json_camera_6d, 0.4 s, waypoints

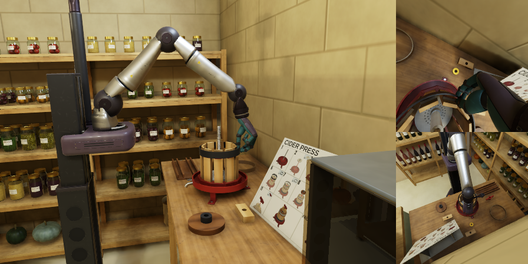R 182 70 1212, -40 90 19, 91 41 0, 0, tips 15 39 124, 24 53 125, 6 54 125, -10 43 56, -22 41 51. Base. Camera 515, -3 -98 -20
{"arm": {"position": [0.182, 0.070, 1.212], "rotation": [0.079, -0.168, 0.983, 0.912, 0.411, -0.003], "gripper": 0.000, "thumb": [0.015, 0.039, 0.124], "index": [0.024, 0.053, 0.125], "middle": [0.006, 0.054, 0.125], "ring": [-0.010, 0.043, 0.056], "little": [-0.022, 0.041, 0.051]}, "base": [0.000, 0.000, 0.000]}

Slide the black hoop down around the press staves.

{"arm": {"position": [0.183, 0.116, 1.220], "rotation": [0.085, -0.169, 0.982, 0.894, 0.449, 0.000], "gripper": 0.000, "thumb": [0.016, 0.049, 0.121], "index": [0.023, 0.049, 0.123], "middle": [0.006, 0.050, 0.123], "ring": [-0.010, 0.043, 0.056], "little": [-0.021, 0.041, 0.051]}, "base": [0.000, 0.000, 0.000]}
